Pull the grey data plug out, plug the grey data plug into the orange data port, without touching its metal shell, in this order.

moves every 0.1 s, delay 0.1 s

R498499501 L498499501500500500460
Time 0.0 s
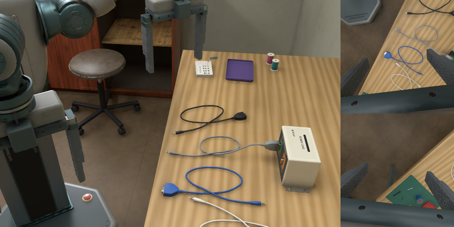C536 R442614350500600500587500549128e358559340 L500605447500600500587500549128e508535532

L504504501499498498460
L513513501497494495460
R499499500 L523523501494490492460
L530530501493487489460
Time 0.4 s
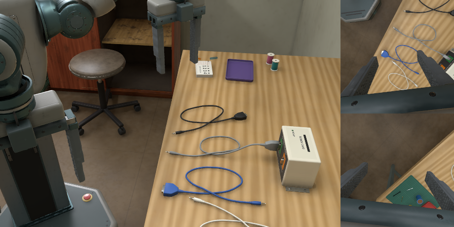C536 R442614350500600500587500549128e358559340 L503608447504600498585498553072e509536532

L534534501492486488477
L535535502492485487500
L535535502491484487500
L535535502491484487500
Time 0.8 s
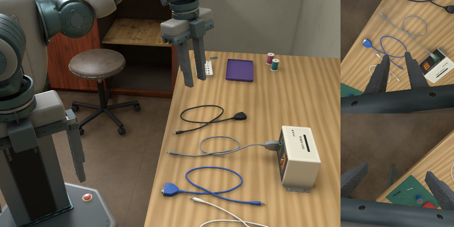C536 R442614350500600500587500549128e358559340 L515621448518598491574493567034e512545537

L536535502491484486500e512534507
L536535502491485486500
L536535502492485486500
L536535503492485487500
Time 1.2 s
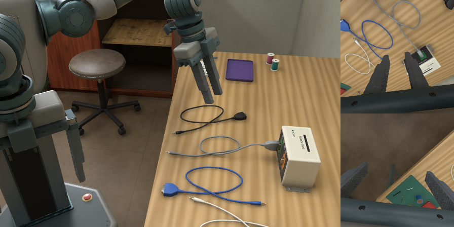C536 R442614350500600500587500549128e358559340 L528634448536592486558490581034e516557541

L536535503492484487500
L535535504491484487500
L535535504491484486500
L535534504491484486500
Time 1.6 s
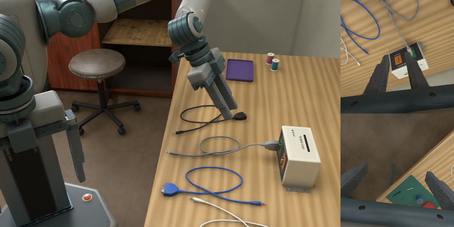C536 R442614350500600500587500549128e358559340 L541647449552584485540492591034e519569540

L535535504492484486500
L535535505492484486500
L529533505493486488500
L523527505494488490500
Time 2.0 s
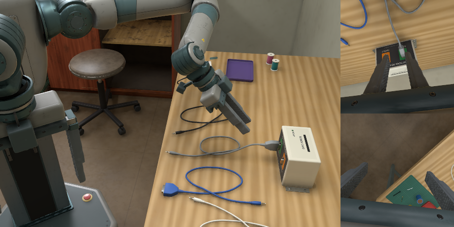C536 R442614350500600500587500549128e358559340 L554659449567574488521497598034e522592540

L513517503496492493500
L506507502
L501501501
hold
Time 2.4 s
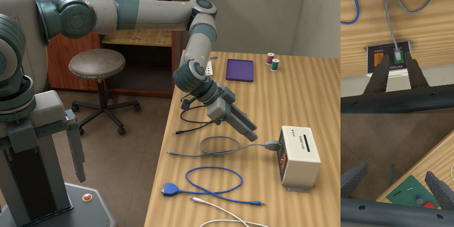C536 R442614350500600500587500549128e358559340 L559666450573568491512500599034e520610540

hold
hold
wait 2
L499497502
hold
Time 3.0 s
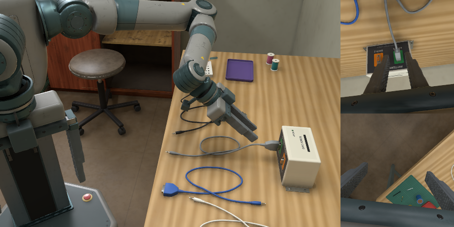C536 R442614350500600500587500549128e358559340 L559666450573568491512500599034e520611540

hold
hold
L508507499
L517515498
